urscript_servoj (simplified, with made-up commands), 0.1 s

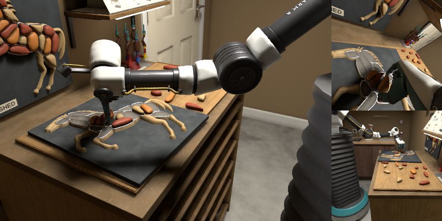R joints 40 12 51 -27 -86 82, 550 -451 73, 0 0 -100, 1 -100 0, 37, tips 15 12 125, 15 83 126, 7 44 64, -10 42 58, -21 42 52. Torso joints 443. Base. Camera 515 309 471, -17 -86 -47, -98 20 -1
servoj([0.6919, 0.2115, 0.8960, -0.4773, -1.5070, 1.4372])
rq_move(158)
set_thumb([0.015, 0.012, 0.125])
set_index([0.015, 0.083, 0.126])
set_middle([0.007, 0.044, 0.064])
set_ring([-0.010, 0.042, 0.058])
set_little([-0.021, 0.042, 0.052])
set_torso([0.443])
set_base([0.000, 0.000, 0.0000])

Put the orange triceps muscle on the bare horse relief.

servoj([0.6916, 0.2115, 0.8475, -0.4793, -1.4655, 1.4618])
rq_move(197)
set_thumb([0.015, 0.020, 0.124])
set_index([0.015, 0.076, 0.125])
set_ring([-0.010, 0.041, 0.059])
set_base([0.000, 0.000, 0.0002])
